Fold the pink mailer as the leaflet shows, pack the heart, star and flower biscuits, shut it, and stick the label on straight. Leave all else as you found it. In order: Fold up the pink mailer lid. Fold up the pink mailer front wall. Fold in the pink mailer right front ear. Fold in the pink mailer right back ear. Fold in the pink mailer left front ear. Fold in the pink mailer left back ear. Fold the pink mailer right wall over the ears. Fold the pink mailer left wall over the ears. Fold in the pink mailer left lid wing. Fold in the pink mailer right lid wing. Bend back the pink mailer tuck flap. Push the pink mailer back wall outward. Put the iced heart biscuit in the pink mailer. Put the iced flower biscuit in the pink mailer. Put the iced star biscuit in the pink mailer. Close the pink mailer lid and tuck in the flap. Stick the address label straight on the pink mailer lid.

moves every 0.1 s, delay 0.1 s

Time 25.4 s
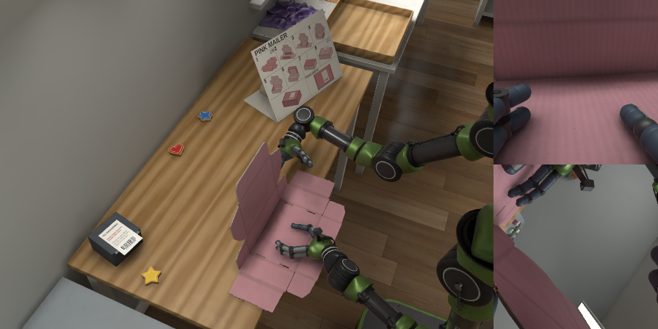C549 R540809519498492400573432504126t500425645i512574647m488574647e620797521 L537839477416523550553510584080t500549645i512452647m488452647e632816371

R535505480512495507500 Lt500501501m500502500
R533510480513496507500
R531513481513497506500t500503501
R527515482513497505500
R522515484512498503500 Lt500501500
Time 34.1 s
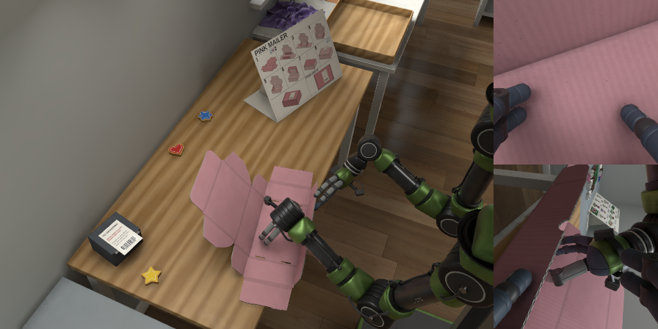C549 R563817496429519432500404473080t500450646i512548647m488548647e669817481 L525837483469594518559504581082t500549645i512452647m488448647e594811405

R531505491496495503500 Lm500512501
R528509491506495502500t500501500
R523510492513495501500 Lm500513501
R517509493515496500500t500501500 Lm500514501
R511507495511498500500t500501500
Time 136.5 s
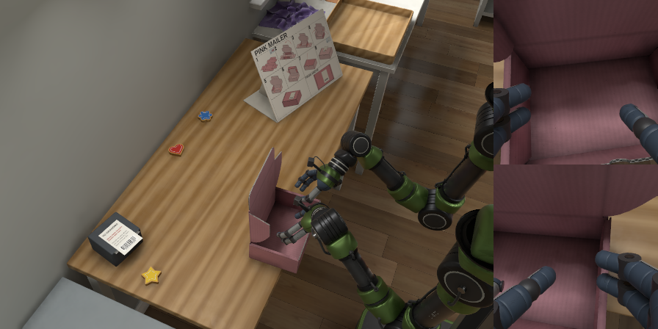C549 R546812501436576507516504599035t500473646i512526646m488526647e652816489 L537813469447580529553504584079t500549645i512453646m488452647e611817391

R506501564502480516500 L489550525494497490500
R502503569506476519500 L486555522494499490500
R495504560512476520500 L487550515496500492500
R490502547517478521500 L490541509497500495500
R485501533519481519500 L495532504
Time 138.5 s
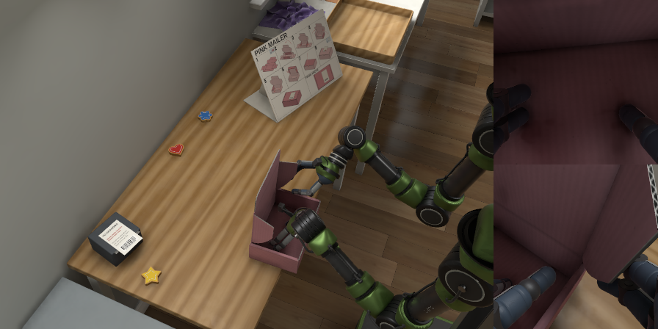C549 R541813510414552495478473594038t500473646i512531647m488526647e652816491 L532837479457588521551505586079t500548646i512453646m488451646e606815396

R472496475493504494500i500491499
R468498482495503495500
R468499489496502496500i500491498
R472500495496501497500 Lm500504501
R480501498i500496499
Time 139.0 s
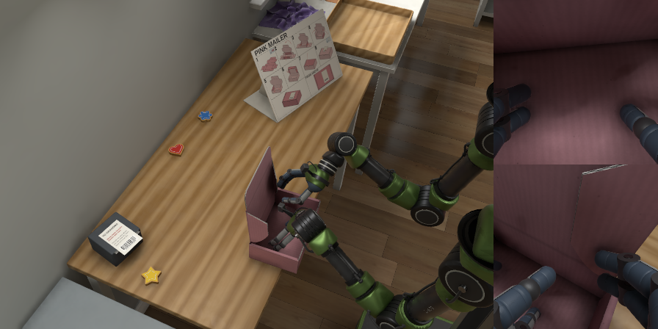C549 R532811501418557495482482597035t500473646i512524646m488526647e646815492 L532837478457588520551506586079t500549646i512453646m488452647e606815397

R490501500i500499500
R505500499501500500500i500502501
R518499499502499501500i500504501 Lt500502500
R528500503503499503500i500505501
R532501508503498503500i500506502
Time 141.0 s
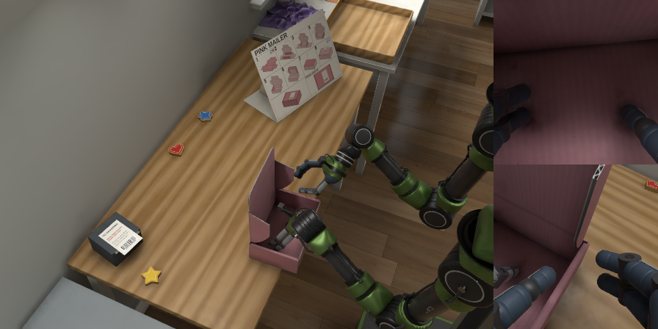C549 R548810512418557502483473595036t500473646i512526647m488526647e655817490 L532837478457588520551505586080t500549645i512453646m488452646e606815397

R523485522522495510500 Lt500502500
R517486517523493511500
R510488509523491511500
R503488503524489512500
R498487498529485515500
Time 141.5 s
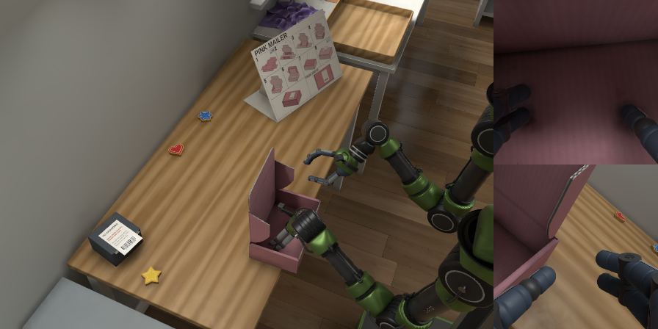C549 R555805519410543509482444581036t500473646i512526647m488526647e661817487 L532837478457588520551505586080t500549645i512453646m488452646e606815397

R495485496534482517500 Lm500504502
R494486495535481517500
R494487496533482515500
R494487496532483513500
R494487496532484512500
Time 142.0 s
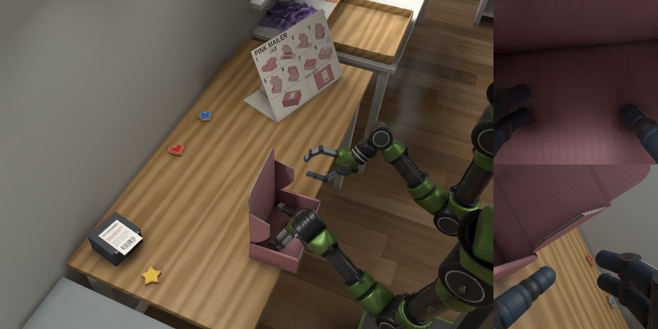C549 R553799518402519500483413545036t500473646i512526647m488526647e665818484 L532837478457588520551506586080t500549645i512453646m488452647e606815397

R494487496533483512500
R493486496534482512500
R494486496533483510500
R494487496532485509500
R494486496534484508500
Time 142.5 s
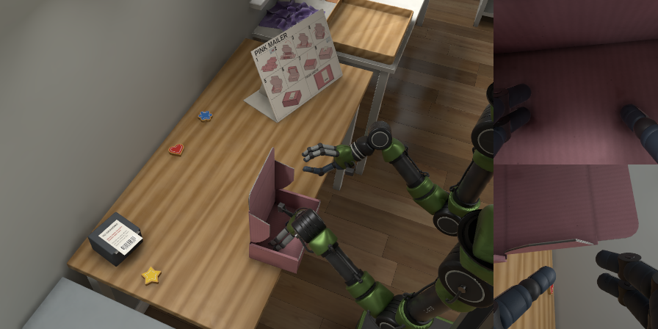C549 R551793516402507483493400500036t500473646i512526647m488526647e665818484 L532837478457588520551506586080t500549645i512453646m488452647e606815397

R493485496537483509500
R493485496536484508500
R493487496533485506500
R493486496534486505500
R493484496536485505500 Lm500504501
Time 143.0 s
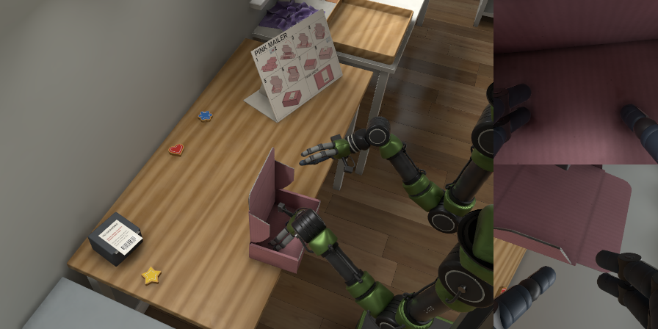C549 R548787514407509463511413451036t500473646i512526647m488526647e660817488 L532837478457588520551506586080t500549645i512453646m488452647e606815397

R493484496537486505500
R493484496536487504500
R493485496535488503500
R493484495536488502500
R493484494538488501500
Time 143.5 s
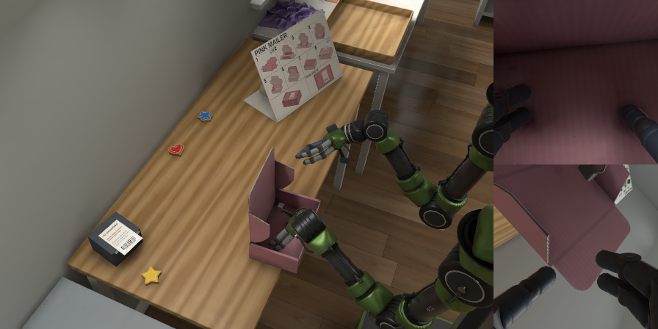C549 R546781512413522455526443422036t500473646i512526647m488526647e655817490 L532837478457588520551505586080t500549645i512453646m488452646e606815397

R493483494539489501500
R493484494537490500500 Lt500501501
R494485495535492500500
R493484495537492499500
R493483494540492498500 Lm500504502
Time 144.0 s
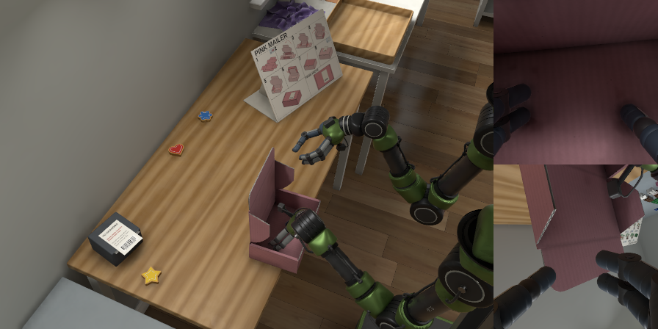C549 R544776510419543460538487409036t500473646i512526647m488526647e647815493 L532837478457588521551505586080t500549646i512453646m488452646e606815396

R493483493539493498500
R494485493536495497500
R494484493537496497500 Lt500502500
R493483493540497496500
R493483492540497496500 Lt500502499
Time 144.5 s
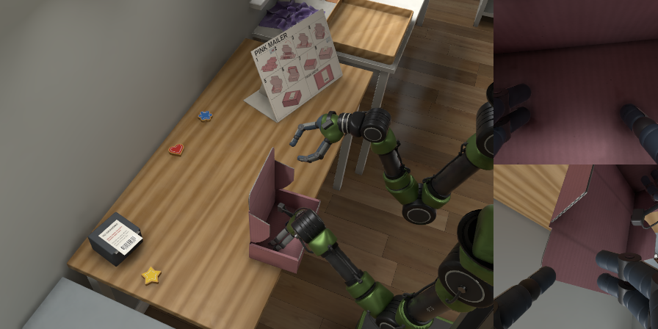C549 R542770508423561481546532417036t500473646i512526647m488526647e639813492 L532837478457588521551505586080t500549646i512453646m488452647e606815396

R492484492538498495500
R491486493534499495500
R487488493530499495500
R478491492527498494500
R468493492524496493500 Lt500501500
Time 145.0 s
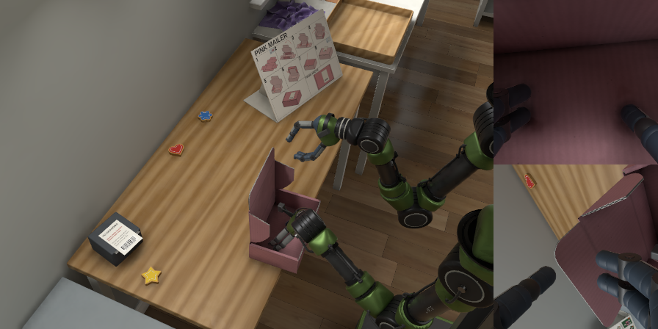C549 R538764506427568511551564443036t500473646i512526647m488526647e633811487 L532837478457588520551506586080t500549645i512453646m488452647e606815397

R456498491521495492500
R449503491518494491500
R458514493512495493500
R473524496507497495500
R487530498
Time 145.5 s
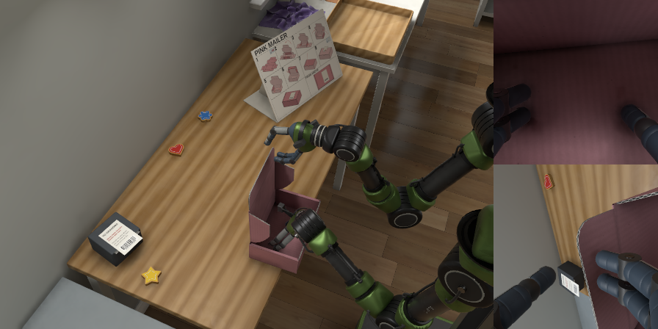C549 R522765503433570524561570464036t500473646i512526647m488526647e622807483 L531837478457588520551506586080t500550645i512453646m488452647e606815397

R495530499
R499521500
R500512500 Lt500500501
hold
Lm500503501
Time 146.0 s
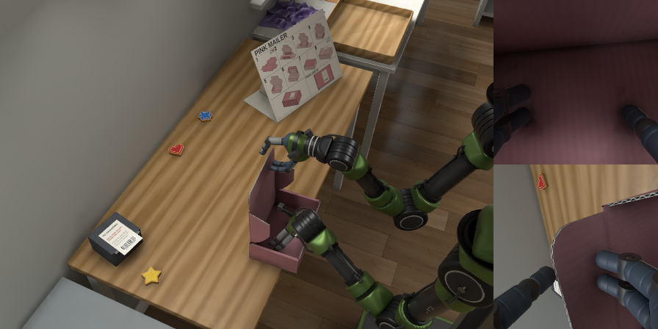C549 R520774503434571525562570465036t500473646i512526647m488526647e627809483 L532837478457588520551506586080t500549645i512453646m488452647e606815397

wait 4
R500500501
hold
Lm500504502
hold
Lt500501500
hold
hold
Rt500505500i500494500m500494500
hold
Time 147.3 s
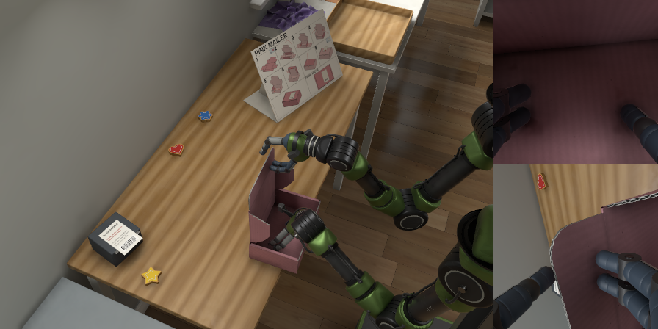C549 R520774503434571525562570465036t500473646i512526647m488526647e627809483 L532837478457588520551505586080t500549646i512453646m488452646e606815397

Rt500505500i500494500m500494500
Rt500505500i500494500m500494500
Rt500505500i500494500m500494500
Rt500505500i500494500m500494500
Rt500505500i500494500m500494500
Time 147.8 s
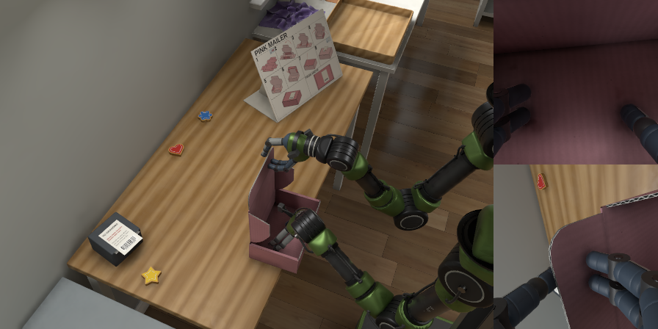C549 R520774503434571525562570465019t500481646i512517647m488518647e627809483 L532837478457588520551505586080t500549646i512453646m488452646e606815397

Rt500501500i500494500m500499500
Ri500494500m500499499 Lt500500499
Rt500507497i500495497m500493497
Rt500518492i500487494m500486494
Rt500526487i500480490m500480491
Rt500525487i500480490m500478490
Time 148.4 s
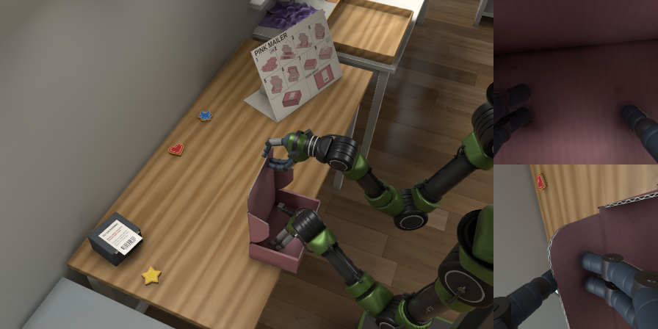C549 R520774503434571525562570465011t500485645i512512646m488514646e627809483 L532837478457588520551506586080t500549645i512453646m488452646e606815397

Rt500520490i500480490m500478490 Lt500500501
Ri500479490m500478490
Rt500518491i500480490
hold
hold
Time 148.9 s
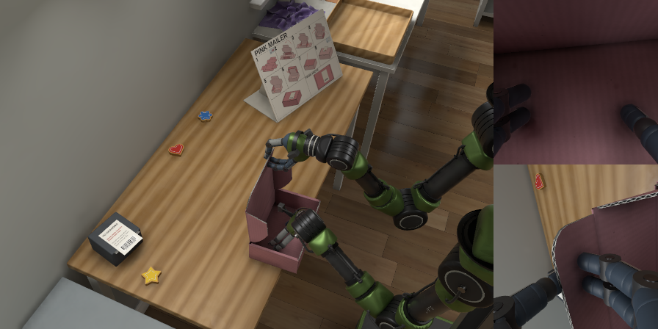C549 R520774503435572525563569465004t500490643i512510646m488512646e627809483 L532837478457588520551505586080t500549645i512453646m488452646e606815397

Rt500519490i500483492
hold
R501500500502500505500
R505502498504500512500
R509503497507501518500
R512504496509501523500
R513506495510501526500
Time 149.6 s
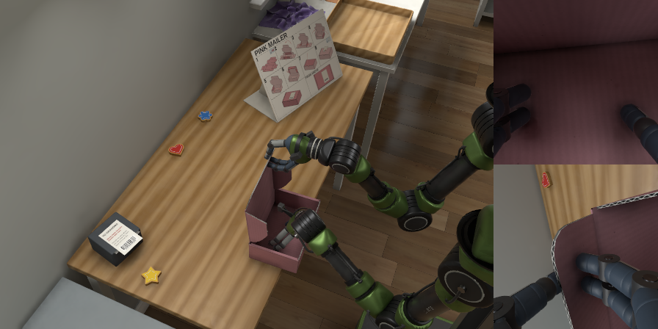C549 R521775502429566526557575467004t500489643i512509645m488511646e632811483 L531837478457588520551505586080t500549645i512453646m488452647e606815397

R514507495511500527500
R513509496511500526500
R511511496511500524500
R509513497510500522500
R506517498509500520500i500484493m500479490
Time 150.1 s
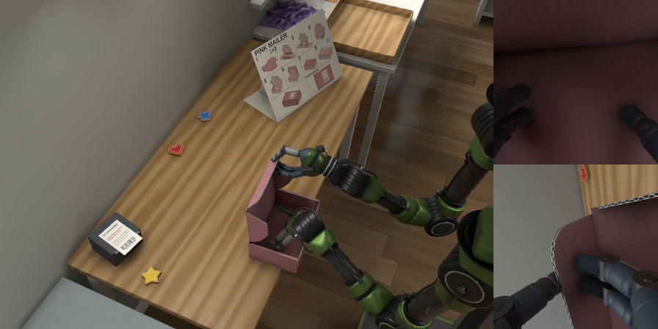C549 R526777501413536534529593477004t500489643i512509645m488511646e654817483 L531837478457588520551505586080t500550646i512453646m488452647e606815397

R504520499508499519500
R501523500508499518500t500520489
R498528501508499518500
R494531502508500517500 Lt500499500
R491533503507499516500
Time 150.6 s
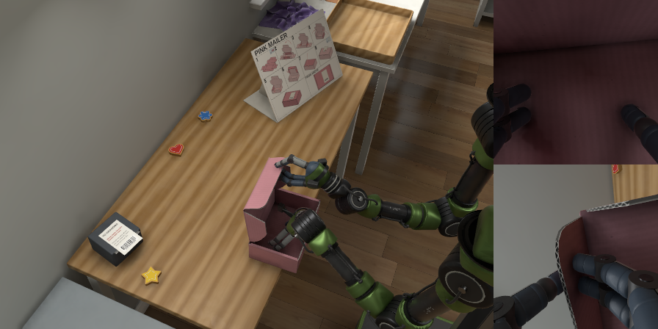C549 R527783500407509536505599486000t500491642i512505644m488508645e663817483 L531837478457588520551506586080t500550646i512453646m488452647e606815397

R490529503506499513500 Lm500503501
R493521502504499509500t500517493m500481490
R496513501 Lm500503501
hold
hold
